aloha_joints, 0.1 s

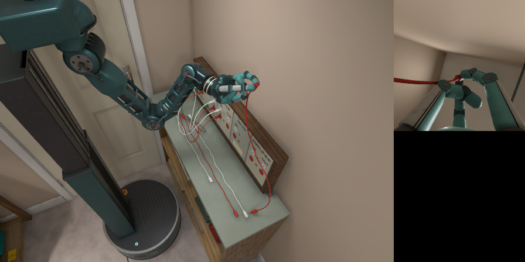R joints 18 22 126 -48 -77 23, 493 -309 1428, 37 -77 52, -22 47 86, 21, tips 0 30 105, 10 6 150, -13 7 152. Torso joints 836. Base. Camera 151 -727 1864, 23 59 -77, 92 -39 -2
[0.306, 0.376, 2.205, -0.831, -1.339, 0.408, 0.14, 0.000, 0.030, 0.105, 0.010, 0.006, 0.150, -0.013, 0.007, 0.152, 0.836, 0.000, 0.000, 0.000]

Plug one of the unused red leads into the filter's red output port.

[0.118, 0.257, 2.235, -1.002, -1.391, 0.544, 0.04, 0.000, 0.030, 0.106, -0.005, -0.003, 0.141, 0.005, -0.002, 0.141, 0.836, 0.000, 0.000, 0.000]
